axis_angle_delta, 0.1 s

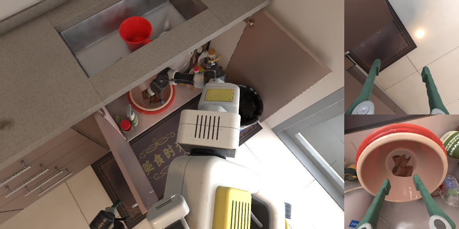R 500 -686 247, 23 -24 -94, 71 70 -1, 70. L 545 89 336, 0 0 -100, 0 100 0, 124. Camera 282 -97 1597, 5 -32 -95, -99 -16 1

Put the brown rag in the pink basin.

right position: -2.9 3.0 2.8; rotation: -0.58 -0.81 0.00 2.1
left position: 0.0 0.0 0.0; rotation: 0.83 -0.51 0.22 0.1
